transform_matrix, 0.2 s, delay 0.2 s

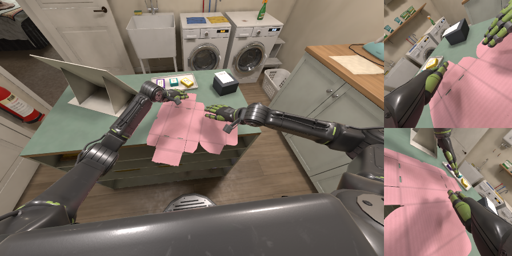R 452 -178 892, 10 5 -99, 88 47 11, 30, tips 55 104 75, 27 143 97, 5 153 102, -18 145 97, -40 123 85. L 593 26 895, 6 -5 -100, -83 55 -8, 28, tips 56 -104 75, 27 -140 101, 5 -154 102, -18 -145 97, -40 -123 85. Base. Head -6 55. Camera 91 -4 1403, 57 -6 -82, -11 -99 0
right matrix: -0.470 0.877 0.097 0.452 0.883 0.467 0.048 -0.178 -0.004 0.108 -0.994 0.892; gripper: 0.030; thumb: 0.055 0.104 0.075; index: 0.027 0.143 0.097; middle: 0.005 0.153 0.102; ring: -0.018 0.145 0.097; little: -0.040 0.123 0.085
left matrix: -0.549 -0.833 0.064 0.593 -0.836 0.547 -0.046 0.026 0.004 -0.079 -0.997 0.895; gripper: 0.028; thumb: 0.056 -0.104 0.075; index: 0.027 -0.140 0.101; middle: 0.005 -0.154 0.102; ring: -0.018 -0.145 0.097; little: -0.040 -0.123 0.085
base: 0.000 0.000 0.000
head: -0.110 0.959

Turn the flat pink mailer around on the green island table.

right matrix: -0.469 0.878 0.098 0.453 0.883 0.466 0.057 -0.181 0.005 0.113 -0.994 0.891; middle: 0.005 0.153 0.103; ring: -0.017 0.145 0.097; little: -0.039 0.123 0.085
left matrix: -0.550 -0.833 0.063 0.594 -0.835 0.548 -0.043 0.023 0.002 -0.076 -0.997 0.895; thumb: 0.056 -0.104 0.074; index: 0.027 -0.143 0.097; middle: 0.005 -0.153 0.102; ring: -0.018 -0.144 0.097; little: -0.040 -0.122 0.086
base: 0.007 -0.009 0.002
